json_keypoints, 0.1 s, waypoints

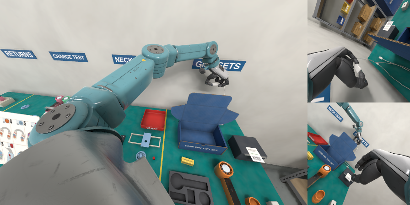R 457 -183 263, 29 41 -86, 49 71 50, 23, tips 15 27 124, 21 65 125, 4 66 125. L 695 286 298, 21 17 -96, -60 80 1, 21, tips 17 -21 107, 18 -69 108, 6 -45 64. Base. Head 54 40. Camera 105 69 611, 45 62 -65, 81 -58 0
{"right": {"points": [422.5, -232.3, 366.9, 446.2, -198.1, 252.3, 467.4, -167.4, 274.0], "thumb": [15.1, 27.5, 124.3], "index": [20.8, 65.3, 125.0], "middle": [4.4, 65.9, 125.1]}, "left": {"points": [669.8, 265.8, 413.5, 683.3, 302.2, 298.1, 707.6, 269.5, 297.9], "thumb": [16.7, -21.0, 106.5], "index": [17.5, -68.5, 107.6], "middle": [6.2, -44.8, 64.1]}, "base": [0.0, 0.0, 0.000], "head": [0.949, 0.701]}

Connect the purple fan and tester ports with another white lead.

{"right": {"points": [421.7, -232.3, 366.8, 445.4, -198.7, 252.0, 466.7, -167.6, 273.8], "thumb": [14.7, 26.3, 125.1], "index": [20.7, 65.2, 125.0], "middle": [4.5, 65.7, 125.0]}, "left": {"points": [686.3, 237.1, 462.5, 701.5, 274.0, 347.8, 726.5, 246.5, 348.2], "thumb": [16.4, -22.5, 105.4], "index": [17.6, -64.5, 106.0], "middle": [6.2, -44.6, 63.4]}, "base": [-0.1, -0.1, 0.000], "head": [0.947, 0.701]}
